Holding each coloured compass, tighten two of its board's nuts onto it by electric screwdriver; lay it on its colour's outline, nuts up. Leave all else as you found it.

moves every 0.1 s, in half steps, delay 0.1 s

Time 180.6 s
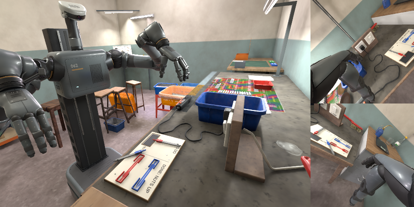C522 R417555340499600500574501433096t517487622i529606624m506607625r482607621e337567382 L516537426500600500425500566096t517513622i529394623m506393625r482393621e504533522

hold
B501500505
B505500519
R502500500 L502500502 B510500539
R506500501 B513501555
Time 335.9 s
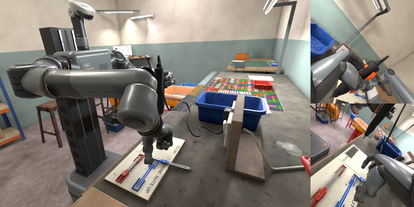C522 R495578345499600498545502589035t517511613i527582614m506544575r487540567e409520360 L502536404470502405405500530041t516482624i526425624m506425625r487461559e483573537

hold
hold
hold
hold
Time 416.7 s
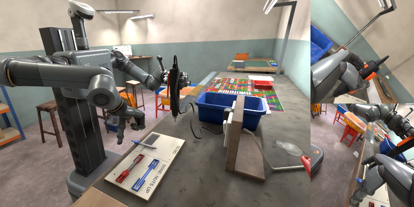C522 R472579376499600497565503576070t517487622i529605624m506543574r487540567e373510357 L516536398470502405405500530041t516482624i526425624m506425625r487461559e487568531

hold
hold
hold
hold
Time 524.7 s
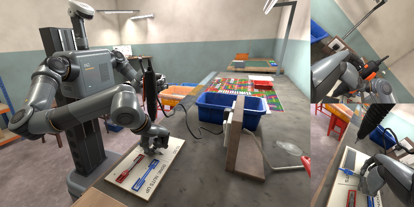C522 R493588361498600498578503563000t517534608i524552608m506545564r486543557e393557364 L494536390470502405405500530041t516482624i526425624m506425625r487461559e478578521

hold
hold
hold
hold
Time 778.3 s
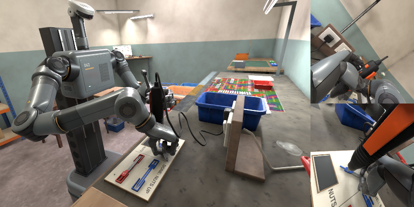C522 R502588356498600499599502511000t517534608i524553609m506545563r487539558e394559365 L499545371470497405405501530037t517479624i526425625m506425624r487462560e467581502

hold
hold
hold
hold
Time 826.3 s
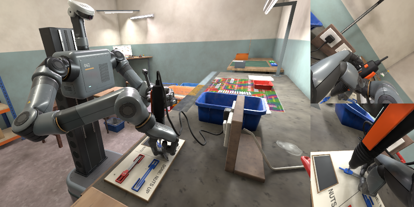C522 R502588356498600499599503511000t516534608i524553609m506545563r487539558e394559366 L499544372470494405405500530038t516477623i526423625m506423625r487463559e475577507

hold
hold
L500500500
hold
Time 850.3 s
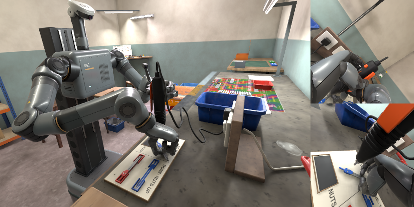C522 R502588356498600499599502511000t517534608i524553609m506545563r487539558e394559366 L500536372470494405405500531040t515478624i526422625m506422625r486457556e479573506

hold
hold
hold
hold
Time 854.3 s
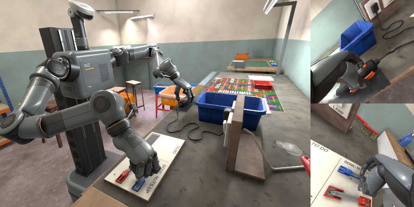C522 R486585333498600501577503436000t517534608i524553609m506545563r487539558e382561365 L535580460498600496414500551040t516478624i526422625m506422624r486457556e494514562

hold
hold
hold
hold
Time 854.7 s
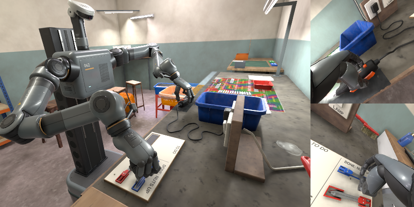C522 R486585333498600501577503436000t517534608i524553609m506545563r487539558e382561365 L535580460498600496414500551040t516478624i526422625m506422624r486457556e494514562

hold
hold
hold
L500504500
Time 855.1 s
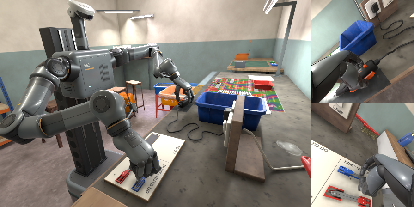C522 R486585333498600501577503436000t517534608i524553609m506545563r487539558e382561365 L535580460498600496414500551040t516478624i526422625m506422624r486457556e494514562

L500508500
L500510502
L500510502
L500512500
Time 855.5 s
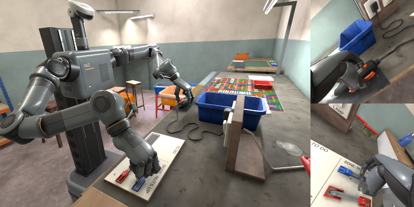C522 R486585333498600501577503436000t517534608i524553609m506545563r487539558e382561365 L535582461498600496414500551040t516478624i526422625m506422624r486457556e494515562

L502510500
L502510500
L502510500
L500510500
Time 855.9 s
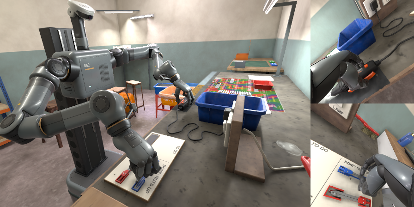C522 R486585333498600501577503436000t517534608i524553609m506545563r487539558e382561365 L536583460499600496414501551040t516478624i526422625m506422624r486457556e494516561

L500496502
hold
L500498500
hold
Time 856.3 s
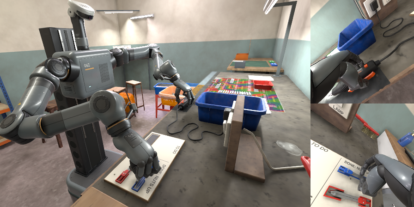C522 R486585333497600501577503436000t517534608i524553609m506545563r487539558e382561365 L535583460498600497414500551040t516478624i526422625m506422624r486457556e494515562

hold
hold
hold
hold
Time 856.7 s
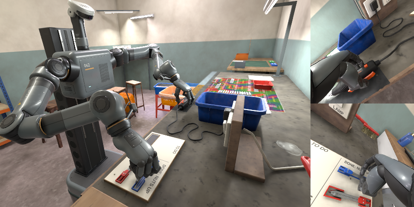C522 R486585333498600501577503436000t517534608i524553609m506545563r487539558e382561365 L535583460498600496414500551040t516478624i526422625m506422624r486457556e494515562

hold
hold
hold
hold
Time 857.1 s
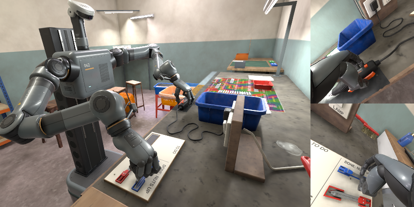C522 R486585333498600501577503436000t517534608i524553609m506545563r487539558e382561365 L535583460498600496414500551040t516478624i526422625m506422624r486457556e494515562

hold
hold
hold
hold
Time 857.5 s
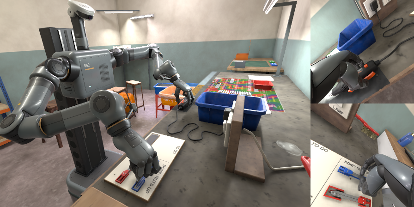C522 R486585333498600501577503436000t517534608i524553609m506545563r487539558e382561365 L535583460498600496414500551040t516478624i526422625m506422624r486457556e494515562

hold
hold
hold
hold
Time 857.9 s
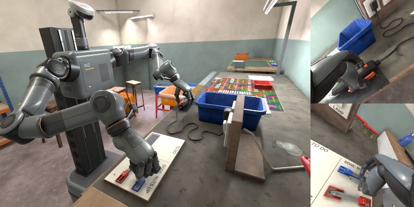C522 R486585333498600501577503436000t517534608i524553609m506545563r487539558e382561365 L535583460498600496414500551040t516478624i526422625m506422624r486457556e494515562

hold
Lt503475493
hold
hold
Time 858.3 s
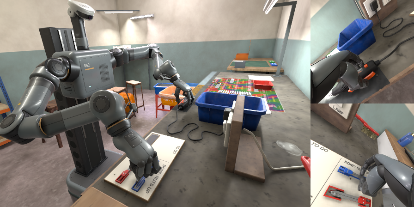C522 R486585333498600501577503436000t517534608i524553609m506545563r487539558e382561365 L535583460498600496414500551040t516478624i526422625m506422624r486457556e494515562

hold
hold
hold
hold
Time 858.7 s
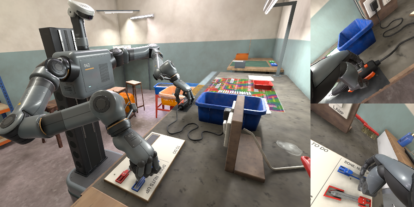C522 R486585333498600501577503436000t517534608i524553609m506545563r487539558e382561365 L535583460498600496414500551040t515478624i526422625m506422624r486457556e494515562

hold
hold
hold
hold
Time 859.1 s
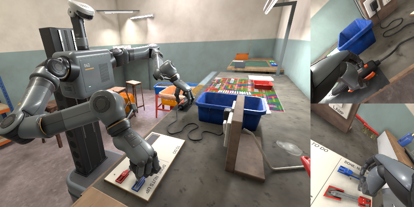C522 R486585333498600501577503436000t517534608i524553609m506545563r487539558e382561365 L535583460498600496414500551040t515478624i526422625m506422624r486457556e494515562

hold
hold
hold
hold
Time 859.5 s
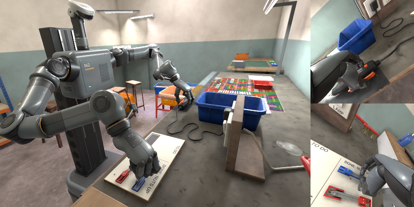C522 R486585333498600501577503436000t517534608i524553609m506545563r487539558e382561365 L535583460498600496414500551040t515478624i526422625m506422624r486457556e494515562

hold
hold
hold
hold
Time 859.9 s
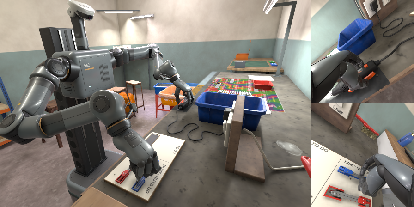C522 R486585333498600501577503436000t517534608i524553609m506545563r487539558e382561365 L535583460498600496414500551040t515478624i526422625m506422624r486457556e494515562

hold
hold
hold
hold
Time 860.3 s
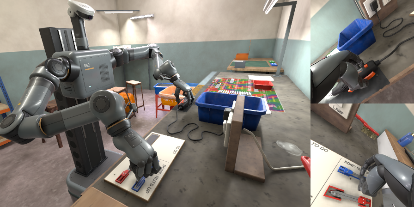C522 R486585333498600501577503436000t517534608i524553609m506545563r487539558e382561365 L535583460498600496414500551040t515478624i526422625m506422624r486457556e494515562

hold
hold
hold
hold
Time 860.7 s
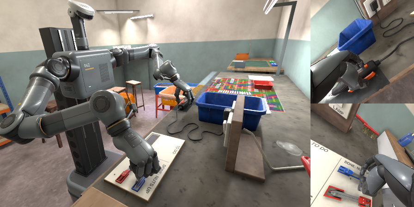C522 R486585333498600501577503436000t517534608i524553609m506545563r487539558e382561365 L535583460498600496414500551040t515478624i526422625m506422624r486457556e494515562

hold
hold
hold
Lt502474493m500511499
